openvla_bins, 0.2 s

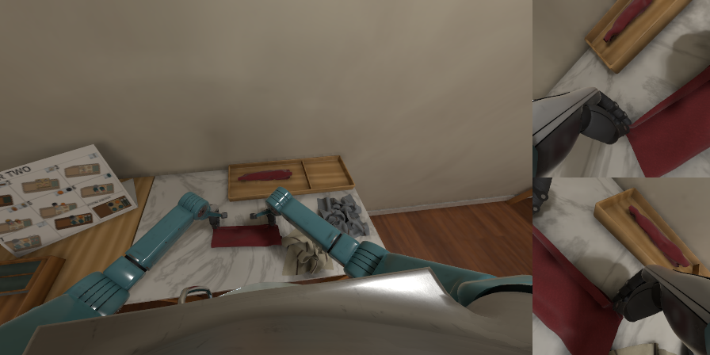R 22 187 733, 4 86 51, -10 -51 86, 0, tips 15 44 122, 20 53 125, 4 52 124. L -207 198 727, 4 86 51, 10 51 -86, 0, tips 14 -44 122, 22 -52 125, 5 -54 125. Base. Camera 1563, 0 -61 -79

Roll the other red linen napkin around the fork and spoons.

128 128 130 127 128 128 0 128 128 128 128 128 128 128 128 128 127 129 130 127 128 128 0 128 128 128 128 128 128 128 128 128 128 128 128
